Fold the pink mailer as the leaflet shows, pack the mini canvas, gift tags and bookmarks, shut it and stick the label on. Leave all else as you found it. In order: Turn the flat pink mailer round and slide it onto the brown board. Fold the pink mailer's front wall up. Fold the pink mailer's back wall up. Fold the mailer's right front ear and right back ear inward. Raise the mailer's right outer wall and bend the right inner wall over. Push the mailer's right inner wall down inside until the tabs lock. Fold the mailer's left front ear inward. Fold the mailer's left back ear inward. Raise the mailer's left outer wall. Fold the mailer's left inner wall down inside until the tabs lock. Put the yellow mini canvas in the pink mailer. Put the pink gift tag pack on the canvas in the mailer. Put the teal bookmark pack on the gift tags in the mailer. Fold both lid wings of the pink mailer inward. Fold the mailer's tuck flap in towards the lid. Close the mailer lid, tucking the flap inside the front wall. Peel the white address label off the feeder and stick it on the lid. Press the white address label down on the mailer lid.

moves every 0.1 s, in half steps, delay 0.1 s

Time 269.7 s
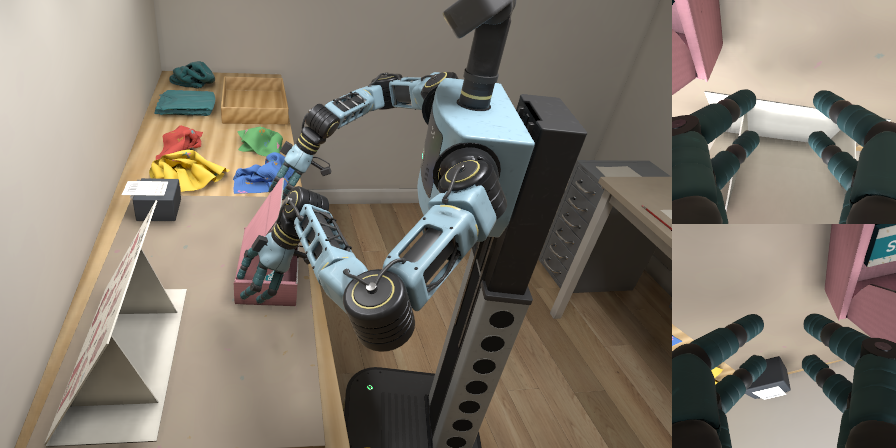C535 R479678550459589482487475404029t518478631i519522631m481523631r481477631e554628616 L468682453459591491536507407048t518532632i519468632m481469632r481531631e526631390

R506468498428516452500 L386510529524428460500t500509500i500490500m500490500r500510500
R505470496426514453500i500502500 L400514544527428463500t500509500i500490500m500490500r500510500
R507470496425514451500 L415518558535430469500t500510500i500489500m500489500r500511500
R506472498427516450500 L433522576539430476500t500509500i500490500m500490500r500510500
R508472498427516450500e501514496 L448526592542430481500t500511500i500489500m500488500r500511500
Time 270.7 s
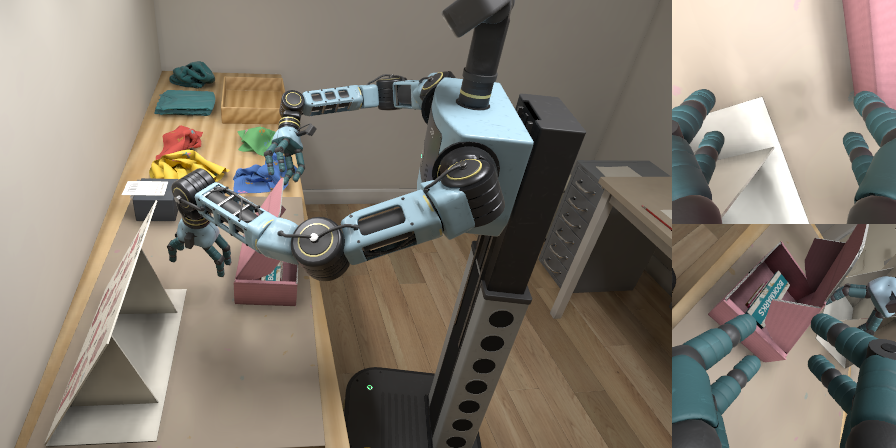C535 R482666548499543410434432469040t518472632i519528631m481528631r481472631e557633615 L438691486493596527599510489108t518562631i519438631m481438631r481562631e508637432

R510476493428514452500 L489520562523462493500
R508480493440512459500e506548479
R507488494461508474500e504536484
Re501522489
hold
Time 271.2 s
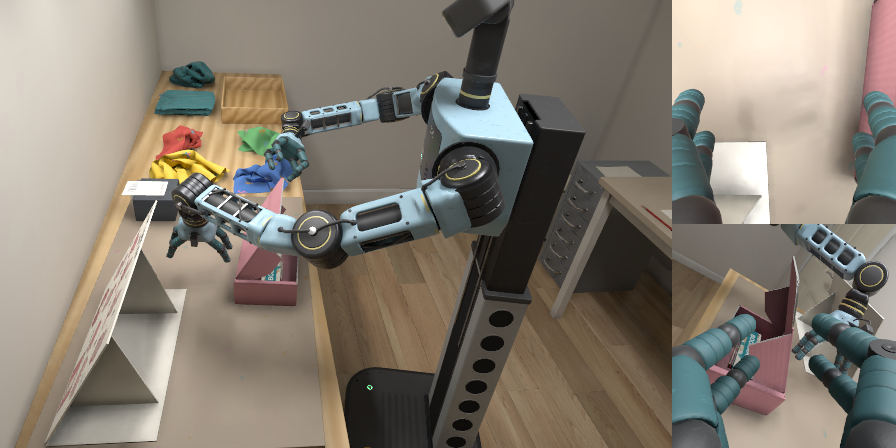C535 R483661547498508400417444497040t518472632i519528631m481528631r481472631e558639613 L436693495491593535600507506112t518566631i519434631m481434631r481566631e508638437

hold
hold
hold
hold
R505498494
R504498493
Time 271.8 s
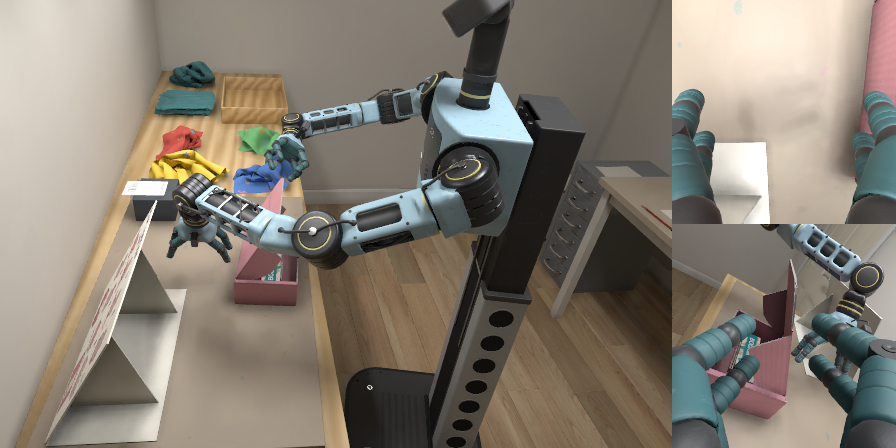C535 R483661547498507400417445498040t518472632i519528631m481528631r481472631e559641612 L436693495491593535600507506112t518566631i519434631m481434631r481566631e508638437

hold
hold
hold
R494492452500498494500e484522482 L513510496
R487488406502498487500t500502500i500498500m500499500r500501500 L524522497
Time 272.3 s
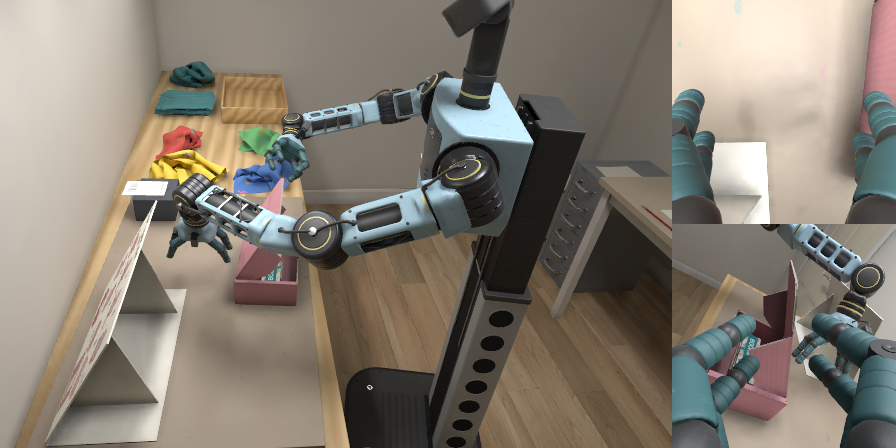C535 R483661545498507400416446498040t518472632i519528631m481528631r481472631e558641612 L437694495491593535600507506112t518566631i519434631m481434631r481566631e508639437

R488486368511504486500t500505499i500493499m500493499r500507499 L530532497500498500500
R495486356523512493500i500495500m500495500r500505500 L532534497e513522480
R505490359530518497500t500506498i500492498m500492498r500508498 L524522497
R508490371535520500500t500513496i500482494m500482494r500518494 L516512497
R510492385538522501500t500504500i500496500m500496500r500504500
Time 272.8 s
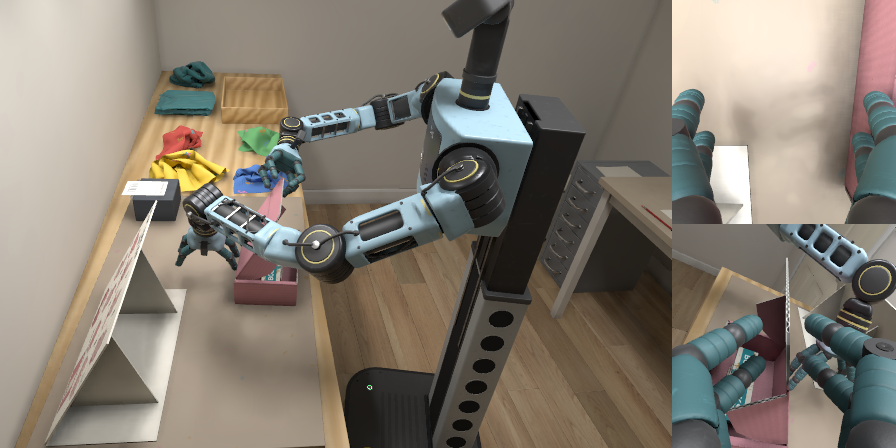C535 R481660520493520402413451496028t518478630i519522630m481522630r481478630e554644609 L441699494490593535599508507112t518566631i519434631m481434631r481566631e511643433

R509492397542524502500t500501502i500498502m500498502r500502502
R509490404543526504500t500499503i500502503m500502503r500498503
R510490412541524505500t500501501i500501501m500501501r500499501
R509490437528518504500t500507497i500489496m500489496r500511496e446456485
Rt500501500i500499500m500499500r500501500 Lr500501500
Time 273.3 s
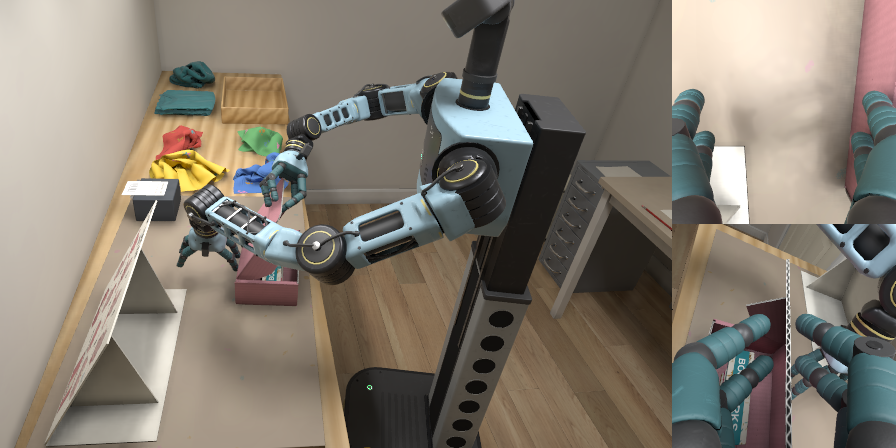C535 R483660499477548415413451496015t518484631i519515630m481515630r481485630e541634607 L442700494491593535600507507112t518566631i519434631m481434631r481565631e511643433

Rt500506498i500492497m500492497r500508497
Rt500501502i500500502m500500502r500500502
R502498499t500503501i500498502m500499502r500501502
Rt500502501i500504502m500500502r500500502
Rt500504500m500497501r500503501 Lr500502499
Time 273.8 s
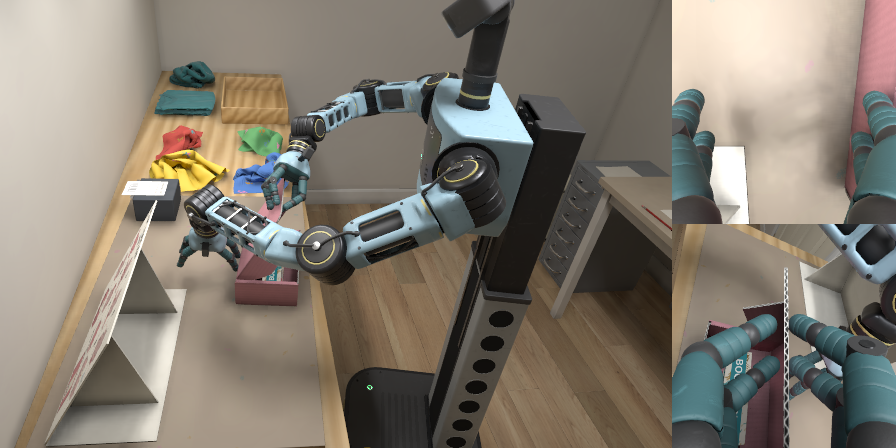C535 R483659498475550417413450496007t518488631i519511631m481511631r481489631e540632606 L442700494491593535600507507112t518566631i519434631m481434631r481565632e511643433

Rt500505500m500495500r500505500
Rt500505500m500495500r500505500
Rt500505500m500500499r500505500
Rt500506497i500489496m500489495r500510496
Rt500515491i500473486m500473484r500525485
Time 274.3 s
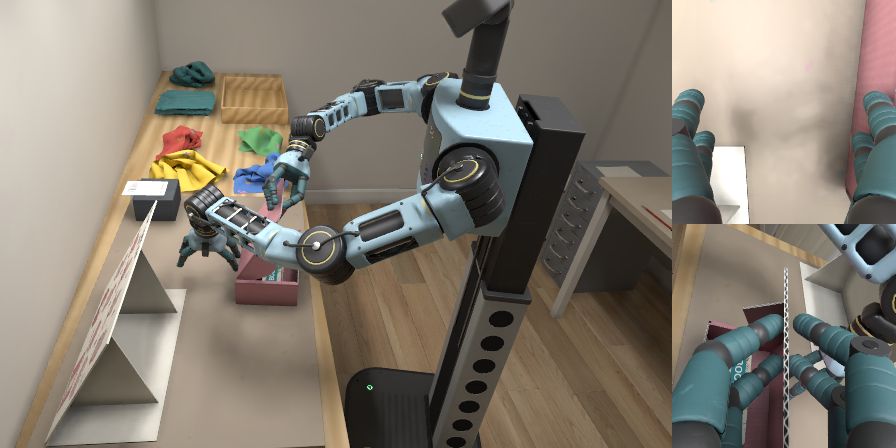C535 R483659498475550417413450496005t518494631i519514631m481510632r481493632e540632606 L442700494491593535599507507112t518566631i519434631m481434631r481566631e511643433

Rt500523483i500461473m500460469r500535471 Lr500502499
Rt500523483i500464472m500459466r500537468 Lr500500499
Rt500523484i500465473m500460467r500536469 Lr500499500
Rt500522485i500465474
hold
L502498499
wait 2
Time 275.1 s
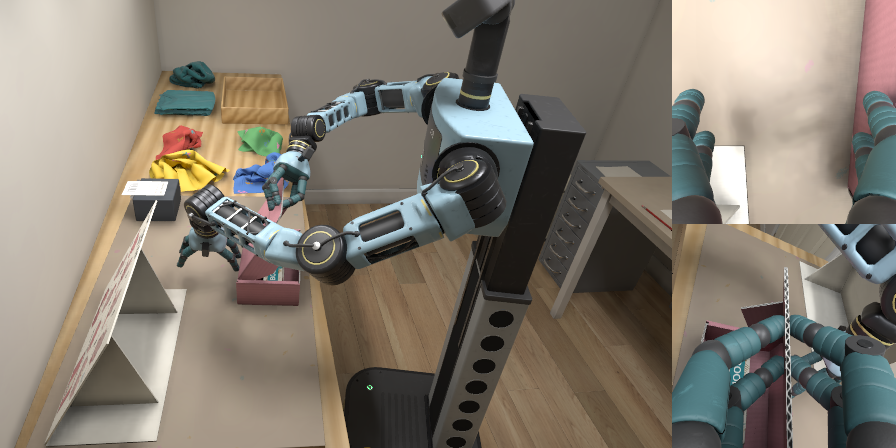C535 R483659497475550417413450496000t518496629i519508629m481508631r481495630e540632606 L442699495491593535600507507112t518566631i519434631m481434631r481566631e511643433

hold
hold
R502500501 L502498501
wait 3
R506504500499500523500
R511510501499500546500
R515514500498500565500
R516514499498500571500
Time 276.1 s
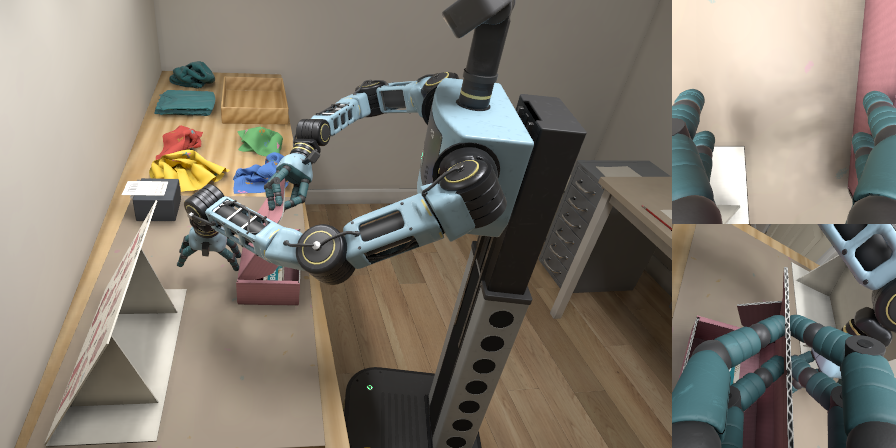C535 R483660498468545417421438497000t519496629i519508629m481507630r481495630e542633607 L442699495491593535599507507112t518566631i519434631m481434631r481566631e511643433

R516518499497500574500
R516520499497500576500t500521486i500465473m500462468r500537468
R516522497497500576500
R515522496500500577500
R512524497500500577500
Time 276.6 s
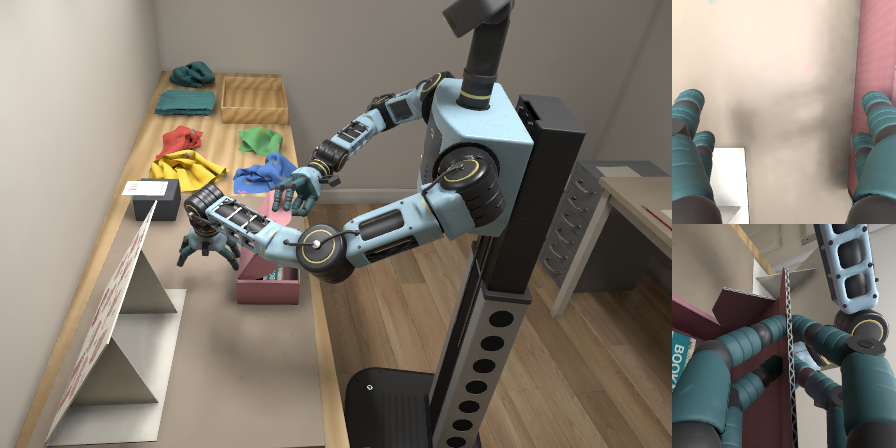C535 R486663498450521416462408499000t519497628i519509629m481506630r481494630e553643609 L442699495491593535600507507112t518565631i519434631m481434631r481566631e511643433

R510526497500500577500 Lt501501499
R506528498500500577500
R504530499499502575500t500520488
R499530498497502576500 Lt500502499
R498530499497502576500
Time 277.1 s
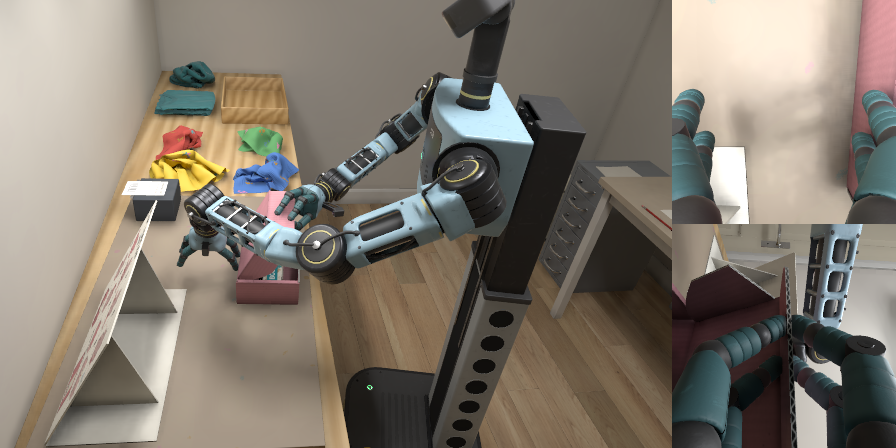C535 R487668498447491416514401501000t519496628i519509629m481506630r481494630e564657602 L442699495491593535599507507112t519565631i519434631m481434631r481566631e511643433

R493530498499502575500
R493528498500502571500
R495520497500500550500 Lt499502500
R499510496500500527500
hold
